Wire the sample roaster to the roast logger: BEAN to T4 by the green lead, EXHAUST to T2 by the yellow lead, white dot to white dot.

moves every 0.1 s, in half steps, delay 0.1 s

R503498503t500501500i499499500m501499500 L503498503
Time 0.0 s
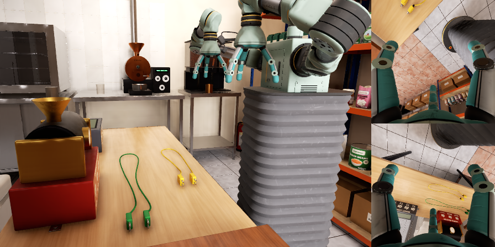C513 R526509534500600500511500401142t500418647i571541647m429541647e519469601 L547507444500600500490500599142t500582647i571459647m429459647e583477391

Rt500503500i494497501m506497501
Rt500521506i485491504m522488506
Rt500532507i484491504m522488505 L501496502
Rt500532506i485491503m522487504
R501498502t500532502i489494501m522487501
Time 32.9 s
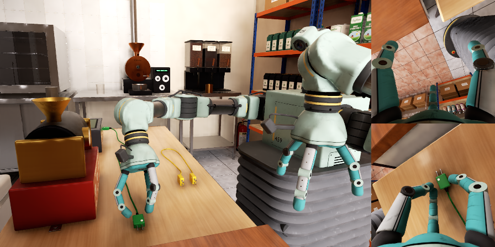C513 R477580379520585452432547556023t500493646i537522647m493505646e498534470 L560555359500600500465500594142t500582647i571459647m429459647e608525317

R505516498
R502518501503508504500
R501518503
R500514504
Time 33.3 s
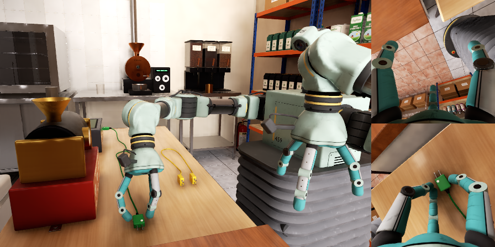C513 R478583378512587453436543563023t500493646i537522647m493505646e498534471 L560555359500600500465500593142t500582647i571459647m429459647e608525317

hold
hold
hold
Rt500503501i496498500m502498501
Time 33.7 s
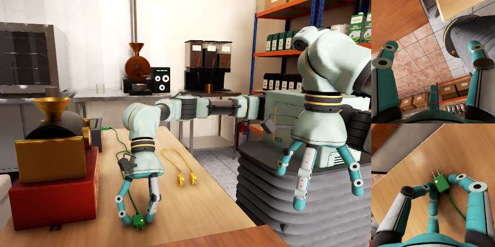C513 R477585378511588453436542564023t500493646i537522647m493505646e498535471 L560555359500600500465500593142t500582647i571459647m429459647e608525317

R502498505i496497500m503498501
Rt500503500i496497500
R503500504i496497500
Ri495497500m502498499
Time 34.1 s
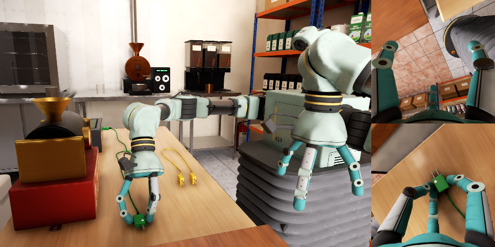C513 R477585378511588453436542564019t500493648i534519647m495504648e498535472 L561555359500600500465500593142t500582647i571459647m429459647e608525317

Ri495497500
Ri499499500
Rt500511494i489494496m512492492
Rt500519489i479488491m521487484
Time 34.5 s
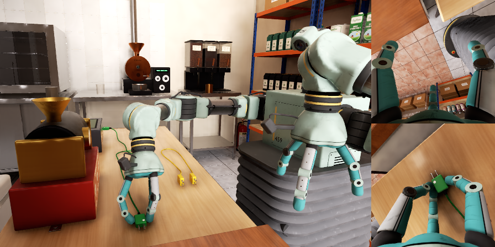C513 R477585378511588453436542564017t500493648i531518647m495504648e497535472 L560555359500600500465500593142t500582647i571459647m429459647e608525317

Rt500524485i472484487m527483477
hold
hold
R501482503500502500500i475485488
R499462506500506500500
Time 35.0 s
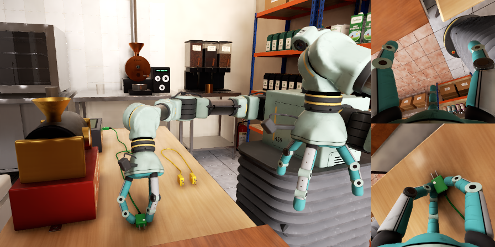C513 R478585378511588453436542564013t500495647i529517646m496504647e497535472 L560555359500600500464500593142t500582647i571459647m429459647e608525317

R492436518498524499500t500519488i478487491m524485481
R484418532496546500500t500516490i482490493m520487485
R472422551494566499500
R463436562494576499500
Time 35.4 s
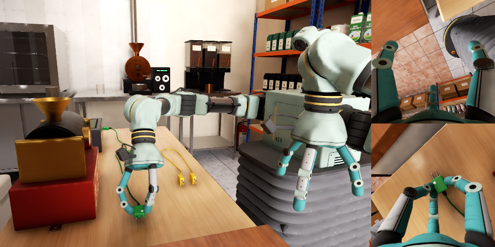C513 R476578380507587452442543569014t500495647i529517646m496504647e497530475 L560555359500600500465500593142t500582647i571459647m429459647e608525317

R456462570494582499500
R453480572493584501500t500517490i481488493m521486484
R453492572493584501500t500519488i478487491m523485481
R453496572492586502500t500521487i476485489m525484479
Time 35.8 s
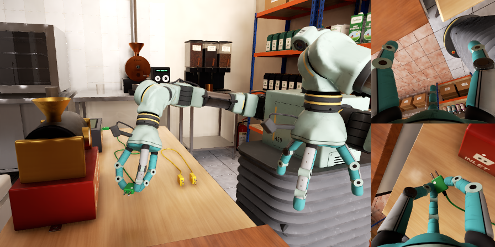C513 R468570391484586451480546587014t500495647i529517646m496504647e493523490 L560555359500600500465500594142t500582647i571459647m429459647e608525317

R453498572494586503500t500521486i474485488m526483477
R453502572494586503500
R454506570494586503500
R455510569494584503500
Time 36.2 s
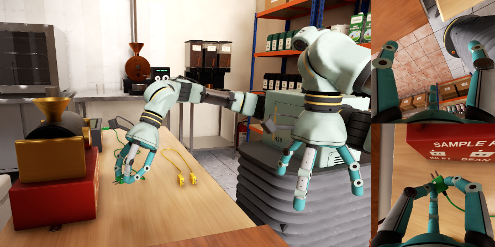C513 R461570400464584459514548586013t500495646i529517646m496504647e493521495 L560555359500600500465500593142t500582647i571459647m429459647e608525317

R460512560495582504500
R466512548497574505500
R479510534498558503500
R487508520498538503500
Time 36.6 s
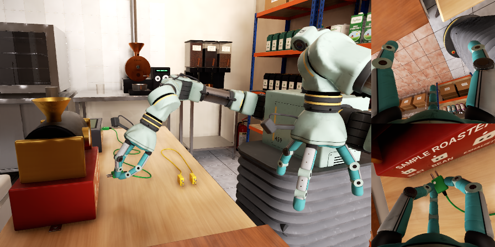C513 R454573410448582476548551571013t500495646i529517646m496504647e494518494 L560555359500600500465500593142t500582647i571459647m429459647e608525317

R496504511499520502500t500516491i482489493m520486485
Rt500515491m519487485
hold
hold
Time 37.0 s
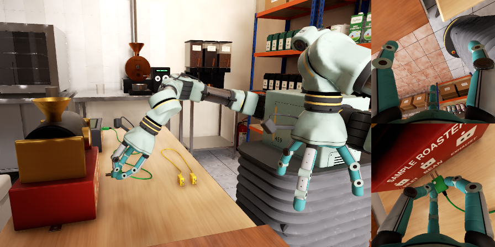C513 R452574413444581484559552562014t500495647i529517646m496504647e494518492 L560555359500600500464500593142t500582647i571459647m429459647e608525317

hold
R490496497t500521486i474485488m526483477
R481496494499500497500t500523485i473484487m528482476
R475498491t500523484i472484486m528482475
R474498493
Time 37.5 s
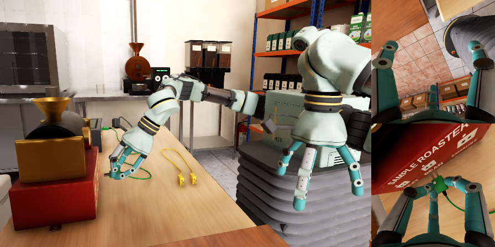C513 R450574412444582485559552562013t500495646i529517646m496504647e494518491 L560555359500600500465500593142t500582647i571459647m429459647e608525317

R476498493
R475496495
R475496495
R475496495
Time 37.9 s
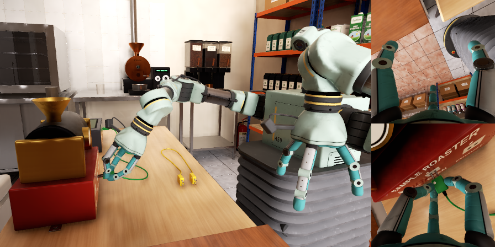C513 R446574411445582484559551562013t500496646i529517646m496504647e494520489 L560555359500600500465500593142t500582647i571459647m429459647e608525317

R477496496
R476496498t500525482i469481483m531480470
R478496499t500527480i466479480m534478466
R477496501t500530477i463476477m536477461
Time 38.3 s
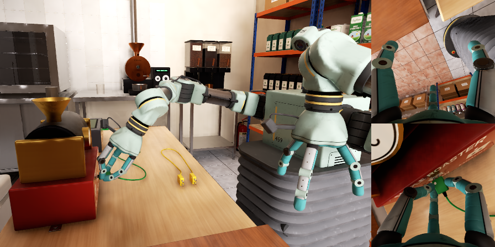C513 R443574410446582485560551562013t500496646i528519645m496505647e495521487 L561555359500600500464500593142t500582647i571459647m429459647e608525317

R475496504
R476496505t500529477
Rm536476461
hold
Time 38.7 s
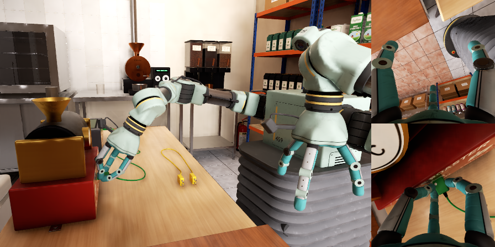C513 R442574409446583485560551562013t500498645i527520645m496506647e495521486 L561555359500600500464500593142t500582647i571459647m429459647e608525317

R481498505498500503500
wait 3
R492498507
R501498507t500527478
R505498507
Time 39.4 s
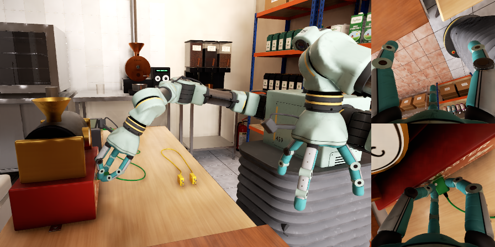C513 R442574409446583484560551562013t500498645i527520645m496506647e495521486 L561555359500600500465500593142t500582647i571459647m429459647e608525317

R506498506
R506498506
hold
hold
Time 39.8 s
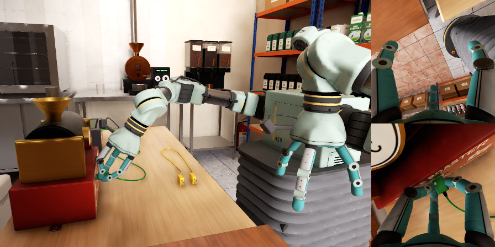C513 R443574409445582484560552561013t500497645i528518645m496505647e494521487 L560555359500600500465500594142t500582647i571459647m429459647e608525317

Rt500527480i466478480m534478465
Rt500522485i472482486m529481474
Rt500523484m529480473
Rt500504497i492495497m512491490
Rt500498500i513508500m499499499
Ri513508500
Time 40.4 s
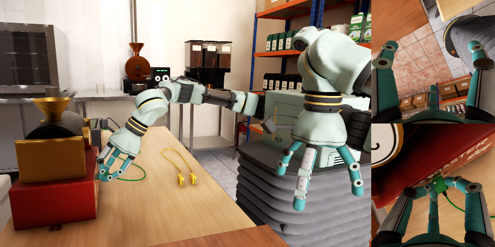C513 R443574410445582484559552561015t500494646i529518646m496504647e494521487 L560555359500600500465500593142t500582647i571459647m429459647e608525317

Ri514509499
Rt500501499i506504500
Ri499499501
Ri496496501
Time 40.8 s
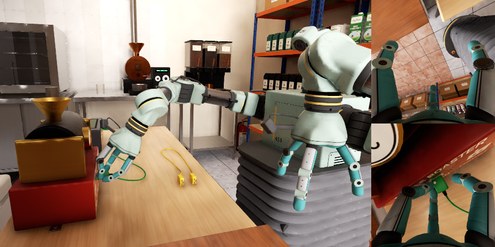C513 R443574410445582484559552561027t500493646i542526645m494505647e494521487 L560555359500600500464500593142t500582647i571459647m429459647e608525317

Ri496496501
Rm501498499
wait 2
R507488504
R514478503500498500500
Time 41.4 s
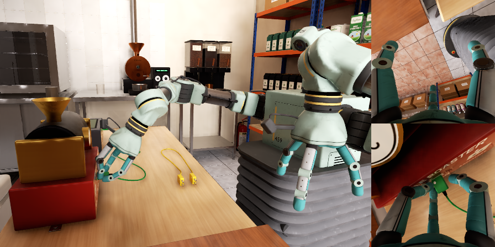C513 R443574410445582484559552561023t500493646i538522646m494505647e494521487 L560555359500600500465500593142t500582647i571459647m429459647e608525317

R526472507500486500500
R540472515500470500500
R565474527499450497500
R588474540499434497500
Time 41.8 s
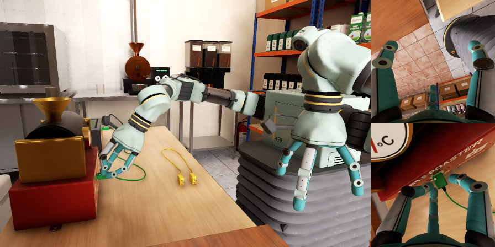C513 R446571410446582481556552565023t500493646i538522646m494505647e494518490 L560555359500600500465500594142t500582647i571459647m429459647e608525317

R609476547499424497500
R618478550501420498500
R623486551501420498500
R623492551502420497500
